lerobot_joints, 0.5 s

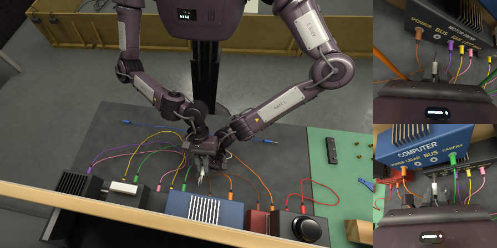R joints 33 8 -51 92 -32 -72 92, 556 79 1043, 58 19 -79, -2 -97 -24, 13. L joints 64 38 -109 90 -8 -27 127, 557 70 909, 57 -35 -74, 0 -90 43, 12. Torso joints 895. Base. Camera 732 104 1731, -43 -15 -89, -18 98 -7
{"right_j1.pos": 32.9, "right_j2.pos": 8.4, "right_j3.pos": -51.0, "right_j4.pos": 91.8, "right_j5.pos": -31.6, "right_j6.pos": -72.0, "right_j7.pos": 91.7, "right_grip.pos": 12, "left_j1.pos": 63.6, "left_j2.pos": 37.8, "left_j3.pos": -109.3, "left_j4.pos": 89.8, "left_j5.pos": -7.7, "left_j6.pos": -26.8, "left_j7.pos": 127.4, "left_grip.pos": 11, "t1.pos": 895.5, "forward.pos": 0.0, "left.pos": 0.0, "turn_left.pos": 0.0}

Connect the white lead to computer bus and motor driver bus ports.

{"right_j1.pos": 34.6, "right_j2.pos": 7.2, "right_j3.pos": -49.5, "right_j4.pos": 87.9, "right_j5.pos": -32.7, "right_j6.pos": -69.7, "right_j7.pos": 90.0, "right_grip.pos": 0, "left_j1.pos": 64.3, "left_j2.pos": 35.6, "left_j3.pos": -108.2, "left_j4.pos": 85.1, "left_j5.pos": -9.6, "left_j6.pos": -23.8, "left_j7.pos": 128.2, "left_grip.pos": 0, "t1.pos": 894.6, "forward.pos": 0.0, "left.pos": 0.0, "turn_left.pos": 0.0}
